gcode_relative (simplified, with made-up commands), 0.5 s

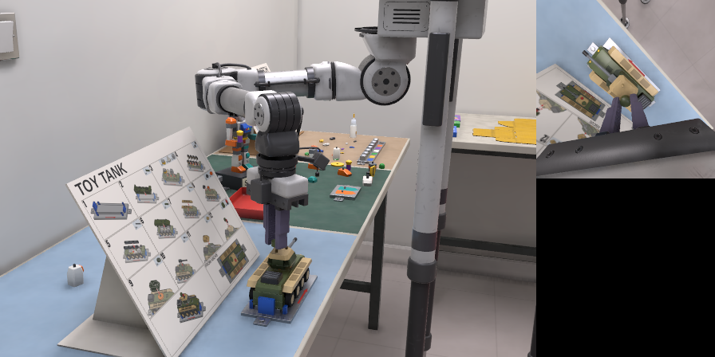R 338 418 112, 0 0 -100, -86 52 0, 17. Base. Camera 5 1373 520, 33 -90 -28, -94 -34 1

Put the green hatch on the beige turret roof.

G91 G1 X0.0 Y0.1 Z-7.5 A0.0 B0.0 C0.0 S13.7
